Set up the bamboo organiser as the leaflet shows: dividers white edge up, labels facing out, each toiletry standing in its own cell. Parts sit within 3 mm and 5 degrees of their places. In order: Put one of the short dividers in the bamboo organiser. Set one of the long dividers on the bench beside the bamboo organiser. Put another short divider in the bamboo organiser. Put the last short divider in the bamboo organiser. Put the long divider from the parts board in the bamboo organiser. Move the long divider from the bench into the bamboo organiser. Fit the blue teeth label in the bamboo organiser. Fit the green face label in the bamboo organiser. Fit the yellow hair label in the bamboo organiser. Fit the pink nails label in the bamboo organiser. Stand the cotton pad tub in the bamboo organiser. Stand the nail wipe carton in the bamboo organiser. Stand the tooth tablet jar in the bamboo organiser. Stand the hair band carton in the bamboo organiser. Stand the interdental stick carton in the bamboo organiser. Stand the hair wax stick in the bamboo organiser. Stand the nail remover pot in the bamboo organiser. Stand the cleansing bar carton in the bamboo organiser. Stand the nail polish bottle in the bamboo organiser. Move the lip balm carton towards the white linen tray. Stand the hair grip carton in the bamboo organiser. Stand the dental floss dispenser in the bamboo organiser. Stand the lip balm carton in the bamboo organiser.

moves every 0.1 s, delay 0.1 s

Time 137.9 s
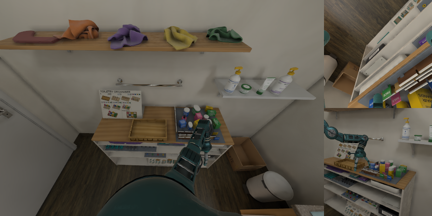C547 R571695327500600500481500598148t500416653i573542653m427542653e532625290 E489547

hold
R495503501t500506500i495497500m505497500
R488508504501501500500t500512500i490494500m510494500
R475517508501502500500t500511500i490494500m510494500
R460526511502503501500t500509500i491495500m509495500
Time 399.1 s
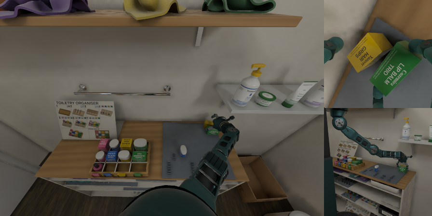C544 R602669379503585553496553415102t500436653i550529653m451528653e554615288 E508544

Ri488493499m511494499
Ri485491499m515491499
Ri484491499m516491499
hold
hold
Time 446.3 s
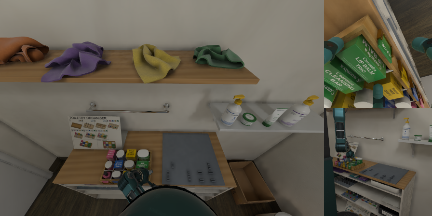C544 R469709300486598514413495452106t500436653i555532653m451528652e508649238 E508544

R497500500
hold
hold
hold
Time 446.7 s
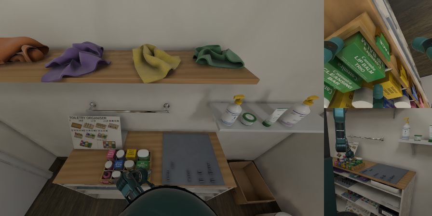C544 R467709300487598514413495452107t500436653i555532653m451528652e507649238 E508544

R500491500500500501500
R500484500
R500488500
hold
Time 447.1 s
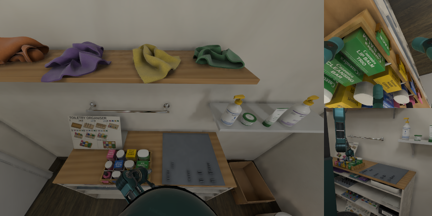C544 R467705300486598514413494452107t500436653i555532653m451528652e508649238 E508544

hold
hold
R492497503499499499500t500502500i499499500m495503500
R482493508499498499500
R467488514498496499500
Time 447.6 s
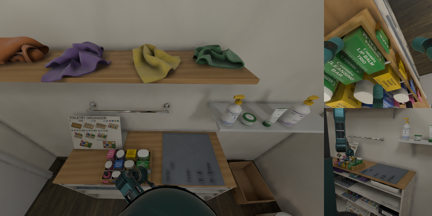C544 R467705300486598514413494451107t500436653i555532653m451529652e507649239 E508544

R454484519497495499500
R446483523496494499500
R442485524496493499500
R443490524496493500500
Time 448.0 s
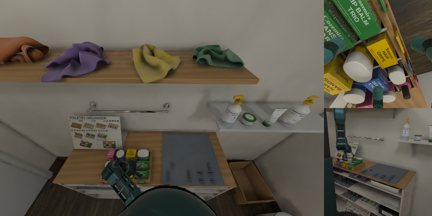C544 R448698308487599509417494445108t500438653i554531653m446531652e491647252 E508544

R446495524496493500500
R455502522497494501500
R467508518498495501500
R482513510
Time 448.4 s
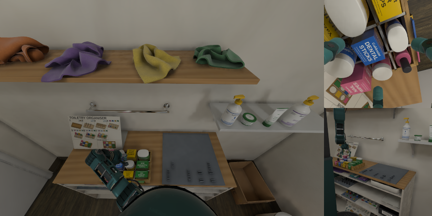C544 R425696318487599502422491437108t500438653i554531653m446531652e471637266 E508544

R493514504499499501500
R499510500500500501500
hold
hold
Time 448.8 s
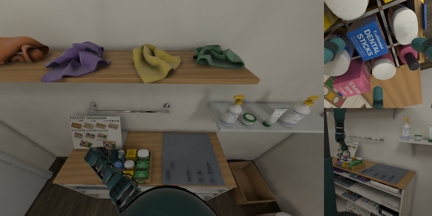C544 R419701321487599499424489436108t500438653i554531653m446531652e466633270 E508544

hold
hold
R500504500
R500508500
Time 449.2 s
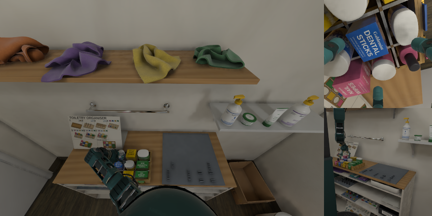C544 R419701321486599500424490436108t500438653i554531653m446531652e466634270 E508544

R500509500
R500508500
R500505499
R500501498
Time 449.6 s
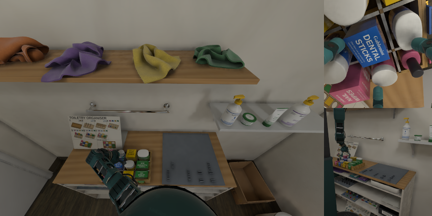C544 R419705321486599500424490436108t500438653i554531653m446531652e465633271 E508544

R500500497
R500500497
hold
hold
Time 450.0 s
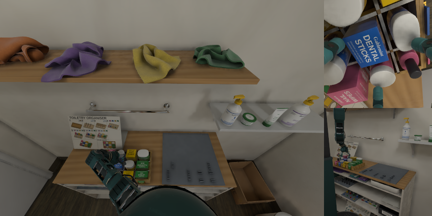C544 R419705320486599500424490436108t500438653i554531653m446531652e466634270 E508544

hold
R501497500
R501493500
R500489500
R500485500
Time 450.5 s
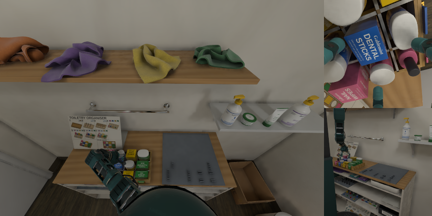C544 R419703320486599500424490436108t500438653i554531653m446531652e466634269 E508544

R501482500
R503481501
R508484502500502500500
R515487504499504499500
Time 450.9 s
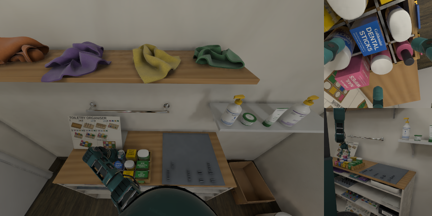C544 R420696320486599500424490436108t500438653i554531653m446531652e467635269 E508544

R522491506499506499500
R528493507499507499500
R534495508499509499500
R540496510499510499500
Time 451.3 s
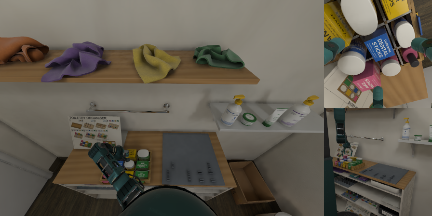C544 R431692323487599500418490444108t500438653i554531653m446531652e472637269 E508544

R547497512499512499500
R553498513499514498500
R558500513498515498500
R560501514498516498500
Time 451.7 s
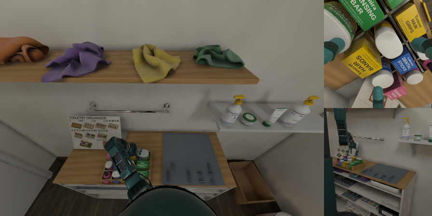C544 R449690327489599501410490458108t500438653i554531653m446531652e481641269 E508544

R562501515498517498500
R564501515499517498500
R564501515499518498500
R564500515498519498500
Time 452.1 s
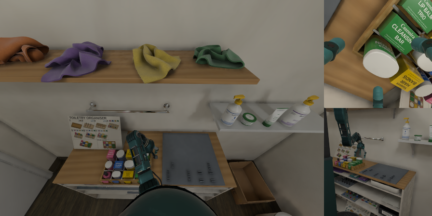C544 R477691334491600501402491483108t500438653i554531653m446531652e491642271 E508544

R564500515498519497500
R564500515499520497500
R562499514499520497500
R557498513499518498500
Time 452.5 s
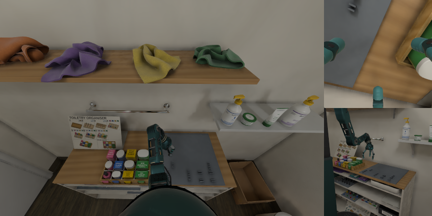C544 R505691340493600500401493512108t500438653i554531653m446531652e500641277 E508544

R543499510499514498500
R527500506499509498500
R512500503
R502499501500501499500
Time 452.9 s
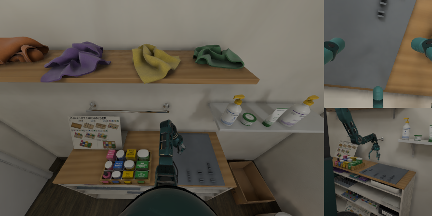C544 R525691344495600500406496534108t500438653i554531653m446531652e507637284 E508544

hold
hold
hold
hold
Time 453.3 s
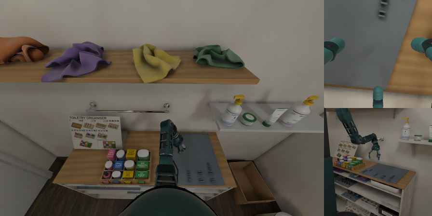C544 R525691345496600500406496534108t500438653i554531653m446531652e507637285 E508544

hold
hold
hold
hold
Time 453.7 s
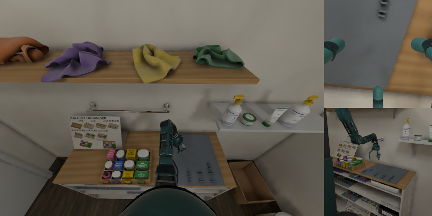C544 R525691344496600500406496534108t500438653i554531653m446531652e507637285 E508544

hold
hold
hold
hold
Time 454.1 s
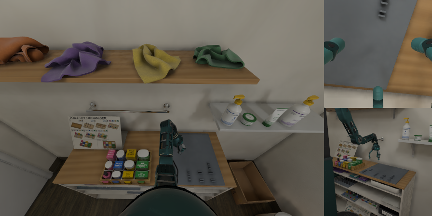C544 R525691344496600500406496534108t500438653i554531653m446531652e507637285 E508544

done
